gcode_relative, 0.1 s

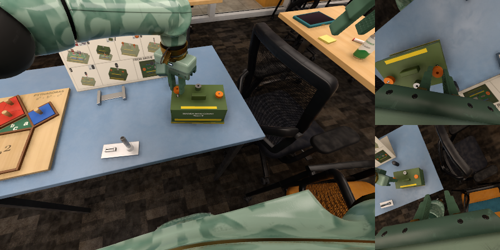R 365 -330 358, 34 -5 -94, -17 -98 -1, 34. L 543 -70 115, 0 0 -100, 69 72 0, 24. Base. Camera 172 -16 470, 53 -13 -84, -23 -97 0

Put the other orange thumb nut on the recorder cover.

T2 G91 G1 X0.7 Y-0.3 Z-1.3 A0.0 B0.0 C0.0 S12.5
